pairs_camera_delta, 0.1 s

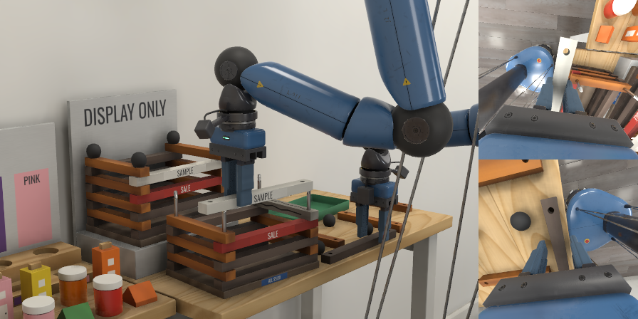R 302 168 1710, 0 98 20, 73 13 -67, 46. L -2 66 1323, 1 98 20, -67 -14 73, 23. Base. Camera 1323, -1 -98 -19

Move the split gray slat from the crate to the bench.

R: position x=-10 y=-34 z=-13 rotation rx=+0.0 ry=+4.9 rz=+1.0 | L: position x=+0 y=+0 z=+0 rotation rx=+0.1 ry=+0.0 rz=+0.1 grip=-23 | base forward=+0 left=+0 turn_left=+0.0
